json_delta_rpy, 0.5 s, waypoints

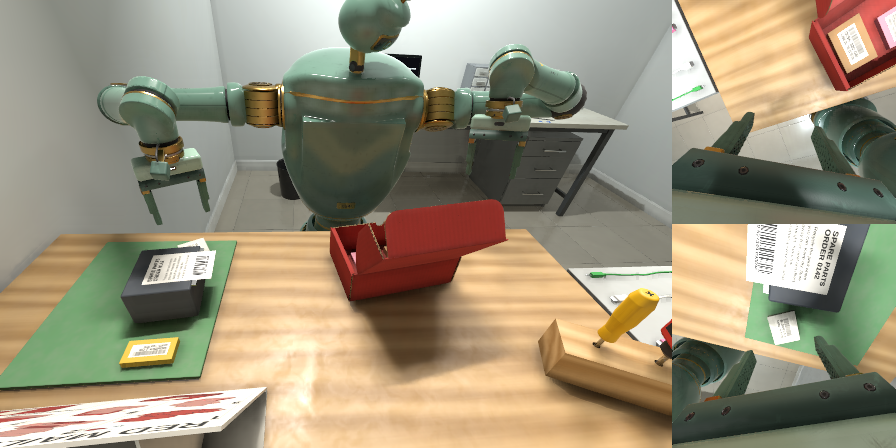R 422 -385 131, 0 1 -100, 47 -88 -1, 82. L 370 293 201, 21 5 -98, -55 -82 -16, 80. Base. Camera 969 -139 498, -80 11 -59, 10 99 5

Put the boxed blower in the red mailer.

{"right": {"position": {"x": -3.1, "y": -1.5, "z": -106.2}}, "left": {"position": {"x": 0.1, "y": 0.1, "z": 0.0}}, "base": {"forward": 0.1, "left": 0.0, "turn_left": 0.0}}
